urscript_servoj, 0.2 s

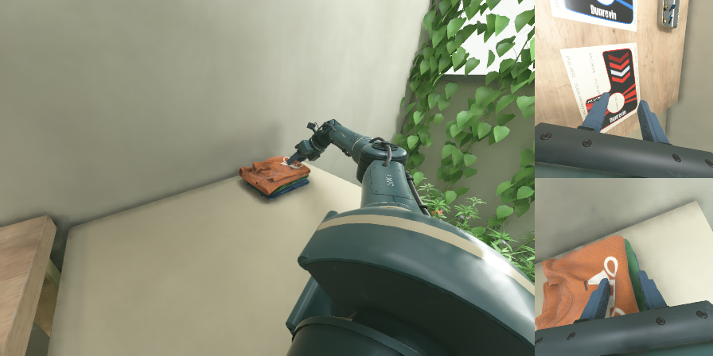R joints 93 84 -96 35 -53 61 -37, 422 -783 70, 69 -3 -73, -29 -93 -24, 44. L joints 104 72 -78 128 85 -79 -69, 445 250 192, 60 -17 -78, 61 -54 58, 44. Torso joints 271. Base. Head -56 28. Camera 80 -76 407, 49 -73 -47, -83 -56 0
servoj([1.6318, 1.4712, -1.6739, 0.6041, -0.9192, 1.0722, -0.6422]) # right
rq_move(154) # right
servoj([1.8219, 1.2625, -1.3537, 2.2258, 1.4768, -1.3732, -1.2038]) # left
rq_move(153) # left
set_torso([0.271])
set_base([0.000, 0.000, 0.0000])
set_head([-0.9791, 0.4891])

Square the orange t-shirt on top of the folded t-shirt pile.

servoj([1.6551, 1.4963, -1.6667, 0.6501, -0.9714, 1.0579, -0.6227]) # right
rq_move(147) # right
set_base([0.000, 0.000, 0.0001])
set_head([-0.9776, 0.4893])
